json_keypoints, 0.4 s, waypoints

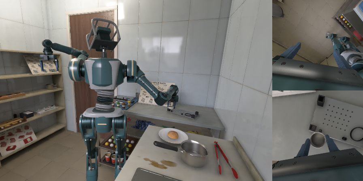R 220 -630 85, 32 -8 -94, -26 -97 -1, 52. L 154 472 425, 0 0 -100, 0 -100 0, 110. Base. Camera -1039 -165 519, 97 -8 -22, -8 -100 3
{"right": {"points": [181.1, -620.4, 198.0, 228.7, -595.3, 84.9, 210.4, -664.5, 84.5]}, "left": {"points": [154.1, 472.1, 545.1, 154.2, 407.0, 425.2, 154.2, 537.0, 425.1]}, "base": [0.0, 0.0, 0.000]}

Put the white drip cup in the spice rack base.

{"right": {"points": [135.3, -729.8, 182.9, 180.9, -707.2, 69.9, 168.8, -767.7, 69.8]}, "left": {"points": [154.1, 471.9, 545.2, 154.2, 407.0, 425.2, 154.2, 537.0, 425.2]}, "base": [0.0, -0.1, 0.000]}
